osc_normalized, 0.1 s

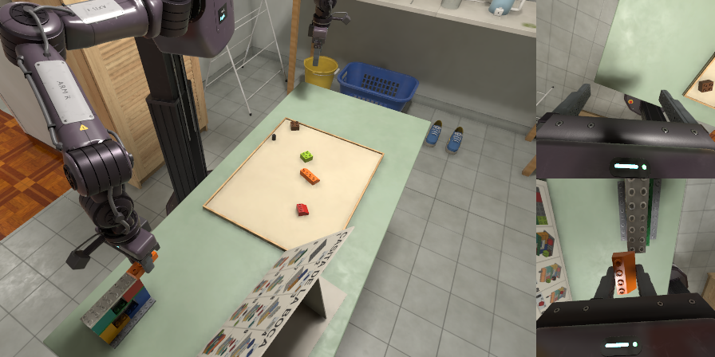R 145 -691 155, 0 1 -100, -96 28 0, 31. L 403 279 178, 0 0 -100, 0 -100 0, 110. Base. Camera 478 -962 795, -14 66 -74, 97 22 1

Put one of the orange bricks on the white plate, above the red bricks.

[-0.057, -0.068, -0.013, -0.003, 0.000, -0.025, 1.00, 0.000, 0.000, 0.000, 0.000, 0.000, 0.000, -1.00, 0.000, 0.000, 0.000]
